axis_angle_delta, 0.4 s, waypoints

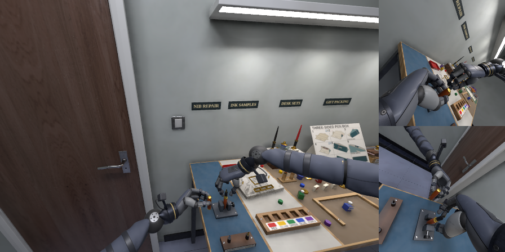R 531 -254 113, -1 -1 -100, 35 94 -1, 20, tips 15 29 124, 24 64 125, 7 65 125, -10 41 66, -21 39 59. L 518 -163 106, -29 -96 -5, -96 29 0, 12, tips 15 -32 125, 22 -58 125, 4 -59 125, -13 -58 121, -27 -55 109. Base. Camera 141 -17 593, 92 -16 -36, -18 -98 0

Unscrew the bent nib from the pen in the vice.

right position: 0.0 0.1 0.0; rotation: 0.01 -0.01 -1.00 32.5; gripper: 2.0; thumb: 0.0 -0.1 0.0; index: 0.0 0.0 0.0; middle: 0.0 0.0 0.0; ring: 0.0 -0.1 0.0; little: 0.1 0.0 0.0
left position: 0.1 0.1 0.0; gripper: 0.0; thumb: 0.1 -1.2 -0.3; index: -0.1 0.7 -0.3; middle: 0.0 0.3 -0.1; ring: 0.0 0.2 -0.1; little: 0.0 0.0 0.0
base: 0.0 0.0 0.0
